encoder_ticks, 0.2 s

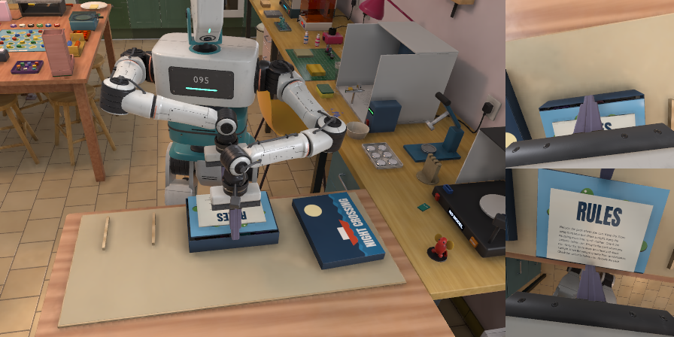R joints 100 -7 -102 96 -81 75 85, 312 105 75, -2 1 -100, 27 -96 -1, 0. L joints 82 33 -83 91 82 -93 -107, 500 157 76, 1 2 -100, 27 -96 -2, 0. Torso joints 354. Base. Camera 1299 240 931, -79 -4 -61, -9 99 5
3180,1974,883,3144,1131,2902,3010,0,2983,2424,1100,3084,2984,989,828,0,354,0,0,2048

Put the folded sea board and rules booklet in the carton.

3182,1978,879,3152,1116,2894,3021,0,2979,2422,1099,3076,2992,988,822,0,354,0,0,2048
